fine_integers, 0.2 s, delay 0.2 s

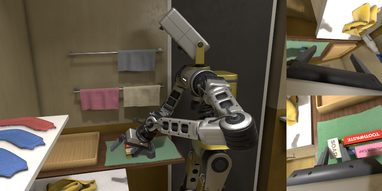R 391 15 45, 63 14 -77, 17 -98 -3, 33. L 409 239 154, 61 -38 -70, 79 41 46, 110. Base. Camera 332 1020 571, -1 -97 -23, -100 1 -3
39067,1481,4482,-28603,-2320,-10353,3328,40891,23875,15356,13849,18970,735,11000,0,0,0

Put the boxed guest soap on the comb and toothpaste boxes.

39066,1491,4072,-28596,-2324,-10362,2740,40887,23874,15354,13850,18970,735,11000,1,0,0
